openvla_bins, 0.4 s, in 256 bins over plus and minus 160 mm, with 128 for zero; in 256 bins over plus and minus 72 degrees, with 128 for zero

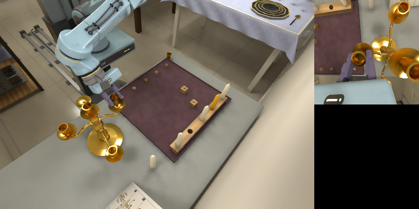R -153 -10 572, 40 75 52, -60 65 -47, 28. Camera 684, 2 -58 -82

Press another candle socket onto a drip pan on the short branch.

128 136 138 128 128 128 4
